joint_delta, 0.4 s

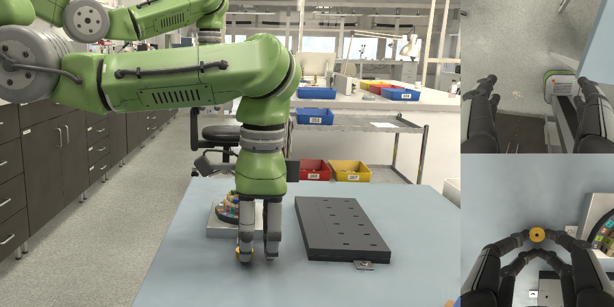R joints 7 8 14 75 140 119 47, 504 -248 17, 0 0 -100, 8 100 0, 20, tips 18 -18 146, 18 18 146, -18 5 146, -18 -5 146. L joints 20 -21 72 57 53 -139 123, 453 332 157, 0 0 -100, 0 -100 0, 126, tips 18 74 147, 18 -74 147, -18 -74 147, -18 74 147. Torso joints 845. Base. Camera 413 -821 298, 8 97 -24, 100 -8 2

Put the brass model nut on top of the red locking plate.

R495477555522448587337485t500513495i500480492m500482491r500518491 B500500500
